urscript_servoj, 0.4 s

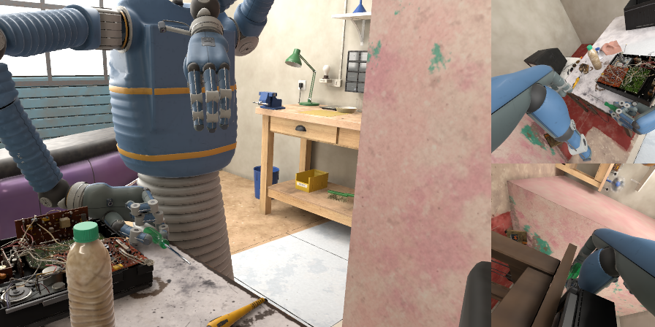R joints 85 58 9 112 -91 76 -108, 481 -381 27, 98 2 -18, -2 100 1, 6, tips 27 53 197, 30 99 199, 11 71 102, -18 61 94. L joints 134 -7 62 110 79 44 -83, 483 -237 318, 0 0 -100, -86 50 0, 154, tips 26 17 196, 37 -167 198, 7 -168 200, -22 -169 194. Torso joints 335. Camera 1344 -842 464, -72 64 -25, 66 75 2
servoj([1.4826, 1.0116, 0.1604, 1.9590, -1.5897, 1.3212, -1.8933]) # right
rq_move(245) # right
set_thumb([0.027, 0.053, 0.197]) # right
set_index([0.030, 0.099, 0.199]) # right
set_middle([0.011, 0.071, 0.102]) # right
set_ring([-0.018, 0.061, 0.094]) # right
servoj([2.3307, -0.1302, 1.0873, 1.9216, 1.3815, 0.7609, -1.4463]) # left
rq_move(0) # left
set_thumb([0.026, 0.017, 0.196]) # left
set_index([0.037, -0.167, 0.198]) # left
set_middle([0.007, -0.168, 0.200]) # left
set_ring([-0.022, -0.169, 0.194]) # left
set_torso([0.335])

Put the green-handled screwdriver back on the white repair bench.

servoj([1.4425, 0.9920, 0.1791, 1.9291, -1.5783, 1.3301, -1.8853]) # right
rq_move(254) # right
set_thumb([0.028, 0.063, 0.195]) # right
set_index([0.031, 0.089, 0.197]) # right
servoj([2.3297, -0.1300, 1.0874, 1.9200, 1.3849, 0.7607, -1.4501]) # left
